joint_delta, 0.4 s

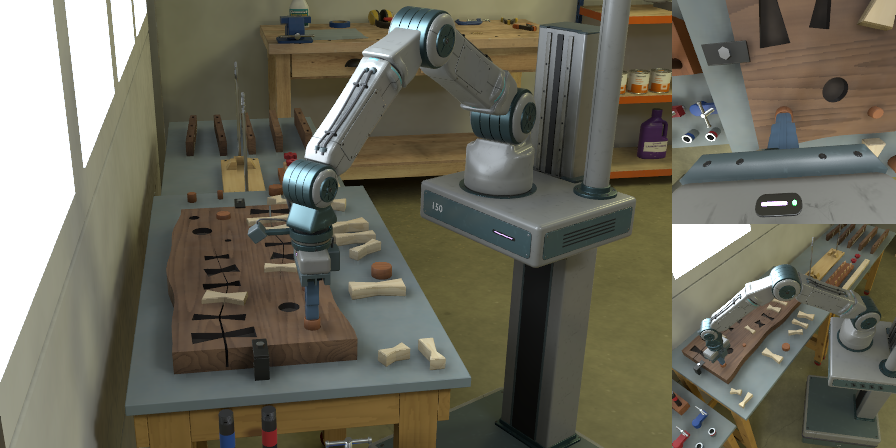R joints -17 53 -2 76 1 51 42, 655 170 69, -1 -1 -100, -44 -90 1, 0. Torso joints 575. Base. Camera 1357 1238 723, -54 -76 -36, -82 58 0

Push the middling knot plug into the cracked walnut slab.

R500523500497501481500500 B500500500
